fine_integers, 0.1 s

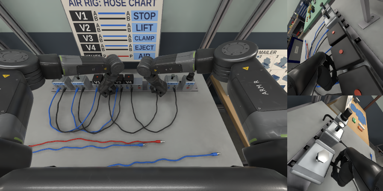R 457 -80 893, -4 17 -98, -6 -98 -17, 0, tips 17 38 106, 19 53 107, 7 45 62, -10 42 56, -22 42 51. L 451 200 888, -11 -20 -97, 19 -97 17, 0, tips 15 -39 106, 19 -55 109, 7 -45 63, -10 -43 55, -22 -42 50. Base. Head 0 54. Camera 66 1 1426, 58 0 -82, 0 -100 0
45729,-7998,89296,-29650,838,657,0,1725,3790,10597,1895,5343,10738,664,4476,6240,-1045,4213,5605,-2197,4173,5072,45116,19979,88849,29364,2749,-1854,0,1471,-3932,10582,1877,-5465,10859,656,-4525,6266,-1020,-4288,5548,-2188,-4179,5046,0,0,0,-11,9438

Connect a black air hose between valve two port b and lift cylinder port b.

46052,-8013,89368,-29646,845,658,16,2079,6020,9038,2438,3231,9099,661,4456,6292,-1067,4230,5592,-2153,4176,5058,45843,19934,88980,29352,2707,-1770,33,2099,-6086,9037,2376,-3235,9088,656,-4534,6269,-1034,-4314,5515,-2145,-4178,5046,-10,-2,5,-33,9428
